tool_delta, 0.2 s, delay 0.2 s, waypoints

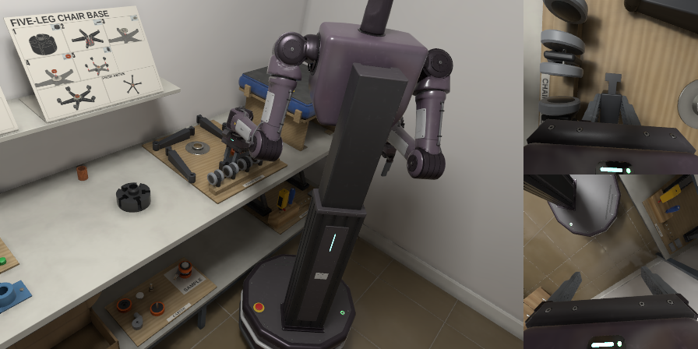R 601 853 1347, 0 100 0, -28 0 96, 110. L -17 925 1354, -18 97 -19, -75 0 66, 34. Base. Camera 961, 8 58 81, 99 -13 0

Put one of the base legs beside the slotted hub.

R501499500499500499500 L502501497501500500466 B500500500
